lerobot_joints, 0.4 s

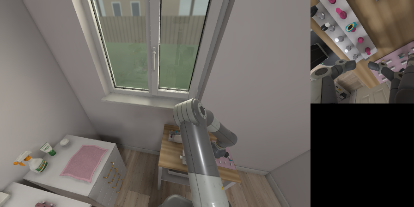R joints -37 52 -56 121 52 53 -48, 511 -83 79, 2 -1 -100, 88 -47 2, 30, tips 0 -28 157, 30 125 157, 0 25 160, -30 122 159. Torso joints 769. Base. Camera 21 187 891, 74 28 -62, 35 -94 0
{"j1.pos": -36.9, "j2.pos": 52.2, "j3.pos": -56.4, "j4.pos": 120.8, "j5.pos": 52.2, "j6.pos": 52.9, "j7.pos": -48.5, "grip.pos": 20, "thumb_x.pos": 0.0, "thumb_y.pos": -27.8, "thumb_z.pos": 157.5, "index_x.pos": 30.3, "index_y.pos": 124.7, "index_z.pos": 156.9, "middle_x.pos": 0.0, "middle_y.pos": 25.3, "middle_z.pos": 160.0, "ring_x.pos": -30.3, "ring_y.pos": 122.5, "ring_z.pos": 159.0, "t1.pos": 769.1, "forward.pos": 0.0, "left.pos": 0.0, "turn_left.pos": 0.0}

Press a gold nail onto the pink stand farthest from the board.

{"j1.pos": -34.9, "j2.pos": 61.1, "j3.pos": -63.3, "j4.pos": 115.8, "j5.pos": 54.7, "j6.pos": 62.0, "j7.pos": -18.8, "grip.pos": 19, "thumb_x.pos": 0.0, "thumb_y.pos": -27.7, "thumb_z.pos": 157.5, "index_x.pos": 30.3, "index_y.pos": 124.3, "index_z.pos": 157.8, "middle_x.pos": 0.0, "middle_y.pos": 25.6, "middle_z.pos": 159.9, "ring_x.pos": -30.3, "ring_y.pos": 125.6, "ring_z.pos": 155.9, "t1.pos": 769.5, "forward.pos": 0.1, "left.pos": 0.0, "turn_left.pos": 0.0}
